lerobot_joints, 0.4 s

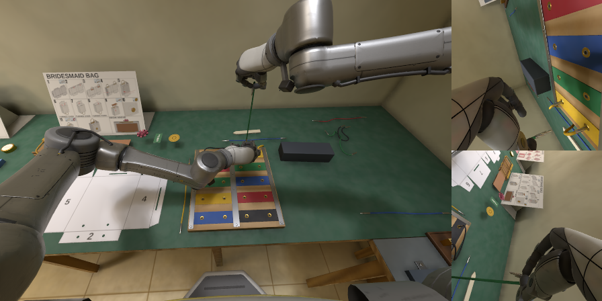R joints 95 67 -83 131 55 -57 26, 626 -109 359, 50 -25 -83, 44 90 -1, 0, tips 18 44 123, 20 59 124, 7 49 67, -11 47 60. L joints 65 35 -98 109 -29 -43 30, 594 -97 123, 91 -17 -37, 18 98 0, 23, tips 15 -24 122, 17 -78 123, 7 -47 80, -11 -43 71. Torso joints 732. Base. Head -2 49. Camera 134 -4 627, 66 -3 -75, -4 -100 0
{"right_j1.pos": 95.2, "right_j2.pos": 66.5, "right_j3.pos": -83.0, "right_j4.pos": 131.2, "right_j5.pos": 54.6, "right_j6.pos": -57.2, "right_j7.pos": 25.5, "right_grip.pos": 0, "right_thumb_x.pos": 18.5, "right_thumb_y.pos": 43.5, "right_thumb_z.pos": 122.6, "right_index_x.pos": 20.1, "right_index_y.pos": 59.1, "right_index_z.pos": 123.7, "right_middle_x.pos": 7.4, "right_middle_y.pos": 48.7, "right_middle_z.pos": 67.4, "right_ring_x.pos": -10.7, "right_ring_y.pos": 46.6, "right_ring_z.pos": 59.9, "left_j1.pos": 65.2, "left_j2.pos": 34.9, "left_j3.pos": -98.2, "left_j4.pos": 108.7, "left_j5.pos": -28.8, "left_j6.pos": -42.8, "left_j7.pos": 29.8, "left_grip.pos": 22, "left_thumb_x.pos": 15.3, "left_thumb_y.pos": -23.7, "left_thumb_z.pos": 122.2, "left_index_x.pos": 17.2, "left_index_y.pos": -77.8, "left_index_z.pos": 123.3, "left_middle_x.pos": 6.9, "left_middle_y.pos": -47.0, "left_middle_z.pos": 79.9, "left_ring_x.pos": -11.1, "left_ring_y.pos": -43.3, "left_ring_z.pos": 70.9, "t1.pos": 731.6, "forward.pos": 0.0, "left.pos": 0.0, "turn_left.pos": 0.0, "pan.pos": -2.3, "tilt.pos": 48.6}

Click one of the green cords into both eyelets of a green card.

{"right_j1.pos": 95.2, "right_j2.pos": 66.5, "right_j3.pos": -82.9, "right_j4.pos": 131.2, "right_j5.pos": 54.6, "right_j6.pos": -57.2, "right_j7.pos": 25.5, "right_grip.pos": 0, "right_thumb_x.pos": 19.4, "right_thumb_y.pos": 53.0, "right_thumb_z.pos": 118.3, "right_index_x.pos": 21.3, "right_index_y.pos": 50.1, "right_index_z.pos": 119.1, "right_middle_x.pos": 7.4, "right_middle_y.pos": 48.7, "right_middle_z.pos": 67.3, "right_ring_x.pos": -10.7, "right_ring_y.pos": 46.6, "right_ring_z.pos": 59.8, "left_j1.pos": 65.3, "left_j2.pos": 33.0, "left_j3.pos": -97.2, "left_j4.pos": 103.0, "left_j5.pos": -28.3, "left_j6.pos": -38.9, "left_j7.pos": 30.1, "left_grip.pos": 15, "left_thumb_x.pos": 16.3, "left_thumb_y.pos": -28.7, "left_thumb_z.pos": 122.2, "left_index_x.pos": 17.2, "left_index_y.pos": -72.7, "left_index_z.pos": 123.3, "left_middle_x.pos": 6.9, "left_middle_y.pos": -47.1, "left_middle_z.pos": 79.8, "left_ring_x.pos": -11.1, "left_ring_y.pos": -43.3, "left_ring_z.pos": 71.0, "t1.pos": 731.6, "forward.pos": 0.0, "left.pos": 0.0, "turn_left.pos": 0.0, "pan.pos": -2.3, "tilt.pos": 48.6}
